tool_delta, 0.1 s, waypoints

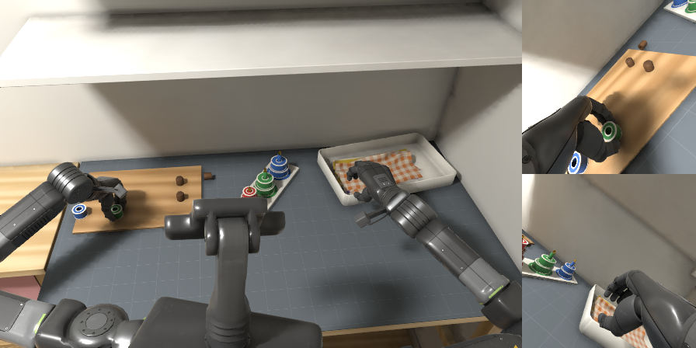R 244 748 792, -19 79 58, -24 -61 75, 30, tips 15 24 124, 21 69 125, 4 69 125, -13 70 122, -28 72 109. L -378 831 780, 0 100 0, -16 0 -99, 28, tips 15 -24 124, 24 -66 126, 6 -68 125, -10 -41 57, -21 -40 53. Base. Camera 855, 0 67 74, 100 -1 0

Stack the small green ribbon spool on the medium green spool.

R499500500500499500499t500500500i500501500m500500500r500500500l500499500 L500500486500501499486t502482495i498511497m500508497r500500500l500499499 B500500500
